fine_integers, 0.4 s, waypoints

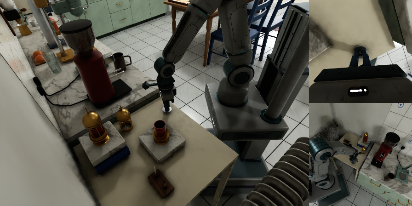R 399 101 823, 0 0 -100, 20 -98 0, 12. Base. Camera 382 726 1441, 9 -73 -68, -100 -3 -9
39852,10110,82274,-31223,-3098,-65,1222,0,0,0

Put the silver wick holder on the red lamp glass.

39883,10465,84283,-31208,-3098,-35,930,16,-1,1
